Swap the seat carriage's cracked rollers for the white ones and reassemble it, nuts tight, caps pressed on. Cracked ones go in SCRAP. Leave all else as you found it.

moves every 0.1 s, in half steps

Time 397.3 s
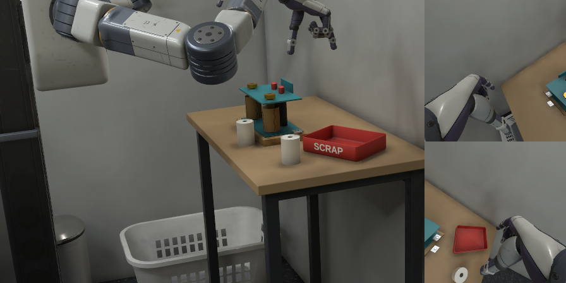C516 R556563667500600500598500521059t515496625i515597626m506543575r490540566l479539560e498550595 L516544792500600500404500471057t515505624i515410624m506457574r490460566l479461560e433540824

R501512486500522500500t500511499i500487495 L521520443500472500500t500488501i500512489
R500518482500530500500t500509493i500489489 L526530434500466500500i501512485
R500524482500536500500t500511487i501488483 L526538430500462500500t500498497i501511488e564500461
R500528482500542500500t501511484i501490488 L527544428500460500500t500495492i501510494e557484466
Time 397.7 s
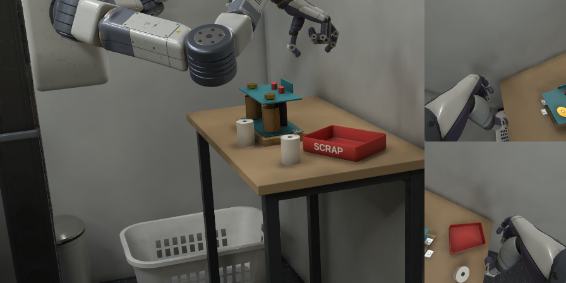C516 R556566663500600500600500501035t516511615i516578611m506543575r490540566l479539560e498551594 L521550779500600500413500450039t515495624i516425608m506457574r490460566l479461560e444541818

R500530482500544500500t501512489i501490494e503502507 L524548430500460500500t500489484i501508498e555472466
R500530482500546500500t501512494i501492499e506486501 L524550434500460500500t501489484e553470459
R500530482500546500500t499503499i500496498m500500499r500500499l500500499e506472499 L523552436500460500500t500490490i500502500e557472458
R500532482500546500500t501513495i503485493m500500497r500500497l500500498e508468500 L525554436500460500500t501491496e556472451
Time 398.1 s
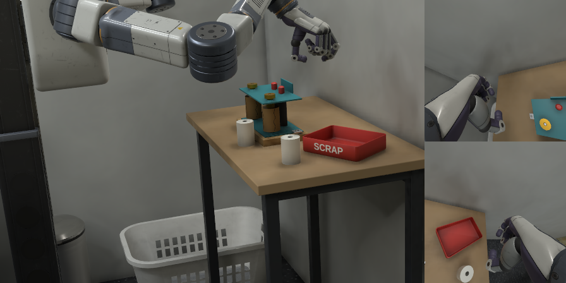C516 R556572660500600500596500471020t516522607i517569607m506543574r490540566l479539559e498550595 L525559767500600500429500429022t516481607i517431608m506457574r490460566l479461560e454536811

R500530482500546500500t500501499i500499500m500501500r500499500l500500499e509468504 L525554438500460500500t500496499i500504499e558472446
R500532484500546500500m500500501r500500501l500500501e511466507 L523558437500460500500t501489497i503514494m500500498r500499498l500499498e559474442
R502530484500546500500t500502500i499499501m500500501r500500501l500500501e512470511 L522558439500462500500t501497500i500499500m500499500r500499500l500499500e554476436
R502532484500546502500t500500501i499502501m500500501e513470513 L522560441500462500500t501491498i501504499m500500499r500500499l500500499e554478435
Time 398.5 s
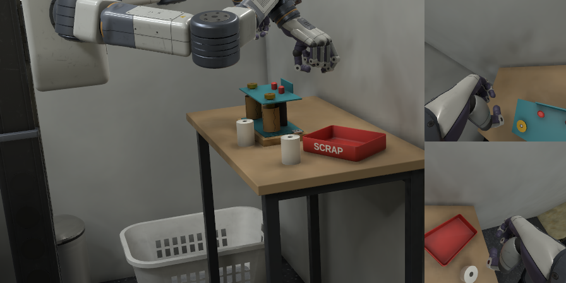C516 R556577657500600500585500447015t517525606i517567607m506543574r490540566l479539559e500544596 L529569756500600500447500415010t517473605i519439605m506457573r490460565l479461559e465531800

R500530482500544502500i500502501e511474513 L521558443500460500500t500502501i498493503m500500501r500500501l500500501e551480430
R500528484500542500500e511476515 L521562443500460500500e549484423
R500526484500540500500i500501500e509478514 L521564445500460500500l500500501e543488420
R501522486500534500500e509482514 L518566449500462500500i500498500e539494421
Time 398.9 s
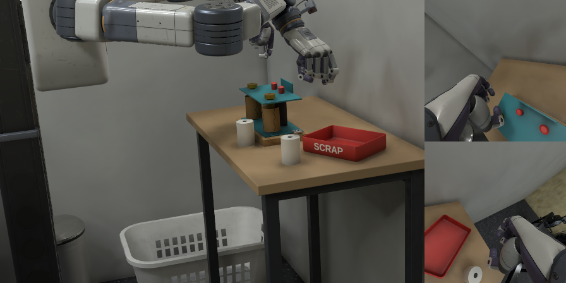C516 R557583654500600500566500425016t517525607i517569608m506544575r490540566l478539559e502539599 L533581746500600500471500404014t517474606i517432608m506457574r490460566l479461560e474528786

R501518486500530500500e507482512 L517566453500462500500i500499500e535500420
R499514487500524500500e506486510 L514562464500466500500e525512436
R498510489500520500500e504488507 L510558476499472498500e519526451
R500506492500512500500e503490505 L505554489498482500500
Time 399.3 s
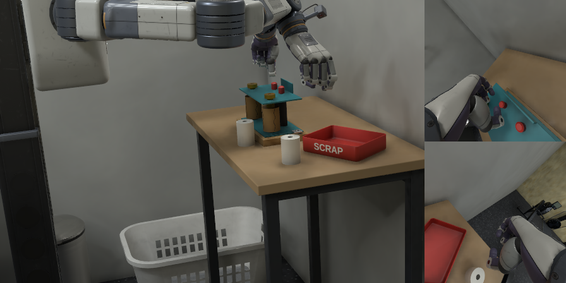C516 R557586651500600500551500414016t517525607i517569608m506544575r490540566l478539559e503536600 L536594738500600500495500400015t517474606i517432608m506457574r490460566l478461560e480530773

R501502496500508500500e503490505 L501552494
R500500498e503490505 L500542500500498500500
L500532500
L500520500
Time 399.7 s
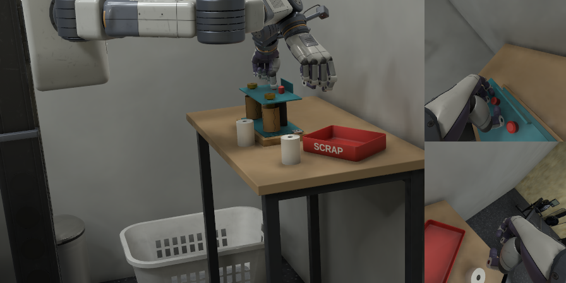C516 R557586651500600500549500413016t517525607i517569608m506544575r490540566l478539559e504535600 L536602738500600500497500400015t517474606i517432608m506457574r490460566l478461560e481535771

L500512500
hold
hold
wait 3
L498498500500498500500t501495500i501505500
